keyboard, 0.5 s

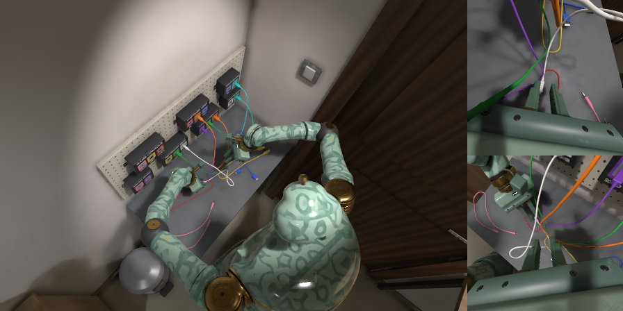R 92 1109 553, -50 87 -8, -16 0 99, 20. L -17 1254 491, 44 86 26, 52 -1 -86, 20. Base. Camera 2103, 10 89 45, 99 -11 0

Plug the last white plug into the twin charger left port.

L> a8 f6 w2
